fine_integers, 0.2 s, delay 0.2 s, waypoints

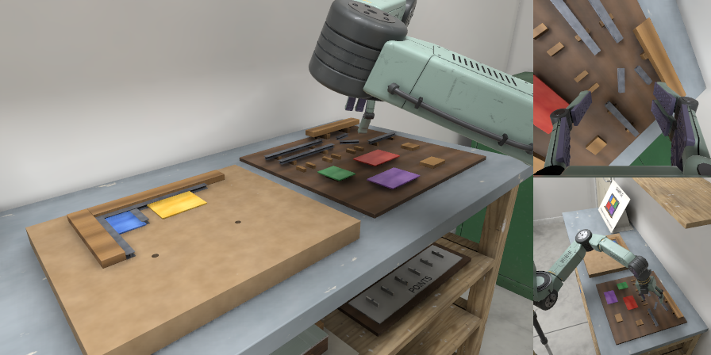R 752 -140 83, 35 -9 -93, 75 -57 33, 84. Base. Camera 174 593 313, 73 -57 -39, -62 -78 -3
75153,-13955,8251,25602,13016,3994,8418,0,0,0

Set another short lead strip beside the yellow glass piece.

75499,-13995,7651,25908,13149,3552,4419,-23,41,2
